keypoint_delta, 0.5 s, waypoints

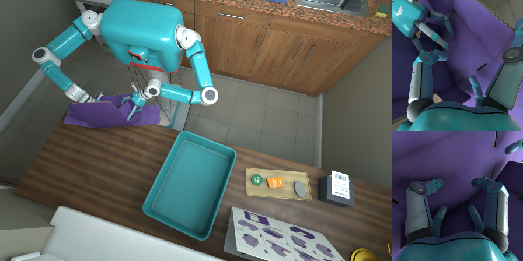R -488 961 524, 47 87 -15, 39 -36 -85, 68, tips 0 -40 123, 41 0 123, 0 41 123, -43 0 123. L -378 926 567, -78 59 -19, -8 19 98, 126, tips 0 98 105, 32 0 123, 0 -100 105, -46 0 125. Base. Camera 991, 1 91 41, 100 -1 0

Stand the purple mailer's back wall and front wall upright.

R501514502499503509507493488t500488502i500500500m500501500r498500501 L492496475506501509505517506t500500500i500500500m500501500r500500500 B500500500
